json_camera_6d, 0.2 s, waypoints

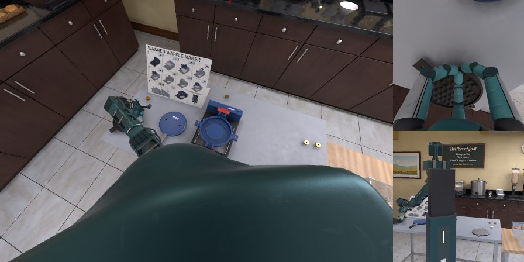R -360 -76 834, -5 43 90, -37 83 -41, 6, tips 0 -9 149, 14 8 151, -7 4 149. Base. Camera 756, 0 -43 -90
{"arm": {"position": [-0.360, -0.076, 0.834], "rotation": [0.927, 0.356, -0.120, -0.373, 0.831, -0.413], "gripper": 0.006, "thumb": [0.000, -0.009, 0.149], "index": [0.014, 0.008, 0.151], "middle": [-0.007, 0.004, 0.149]}, "base": [0.000, 0.000, 0.000]}

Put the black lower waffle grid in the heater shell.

{"arm": {"position": [-0.358, -0.077, 0.833], "rotation": [0.927, 0.353, -0.127, -0.373, 0.828, -0.418], "gripper": 0.007, "thumb": [0.000, -0.007, 0.152], "index": [0.013, 0.008, 0.152], "middle": [-0.009, 0.005, 0.153]}, "base": [0.000, 0.000, -0.001]}
